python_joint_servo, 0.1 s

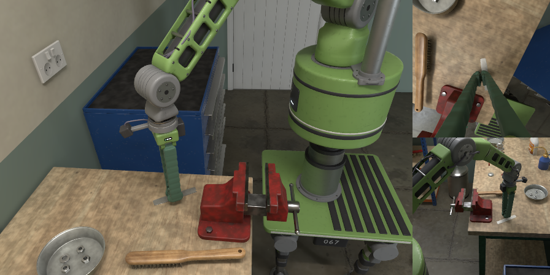R joints -45 59 73 0 48 16, 561 484 36, 0 0 -100, 48 -88 0, 0. Torso joints 114. Camera 365 1062 646, 13 -80 -58, -99 -13 -5
arm.servo_j([-0.779, 1.025, 1.274, -0.002, 0.845, 0.285])
arm.gripper.move(0.000)
torso.move(0.114)

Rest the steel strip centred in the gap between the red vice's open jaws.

arm.servo_j([-0.774, 1.025, 1.281, -0.002, 0.838, 0.271])
